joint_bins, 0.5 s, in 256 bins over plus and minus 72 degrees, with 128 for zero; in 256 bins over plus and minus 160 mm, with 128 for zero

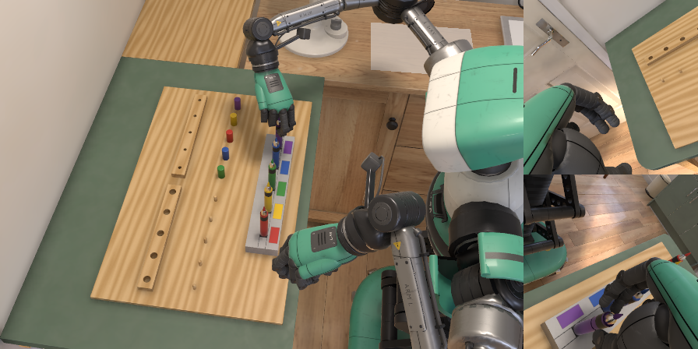R joints 133 54 -115 91 -37 86 91, 486 -201 118, 1 0 -100, -51 86 0, 25, tips 15 27 125, 24 66 125, 7 67 126, -10 41 61, -22 40 55. L joints 138 77 -71 132 97 -106 62, 381 248 279, 0 -1 -100, -99 -15 1, 42, tips 15 -18 124, 23 -75 125, 6 -75 125, -10 -40 66, -21 -39 59. Torso joints 149. Base. Camera 387 698 1121, 9 -59 -80, -99 -15 0

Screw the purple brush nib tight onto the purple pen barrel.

125 99 128 113 111 171 43 68 128 128 128 128 128 128 128 128 128 128 128 130 129 127 132 128 128 128 128 128 128 128 111 128 128 128 128 128 128 128 128 128 128 128 128 128 128 128 128 128 128 128
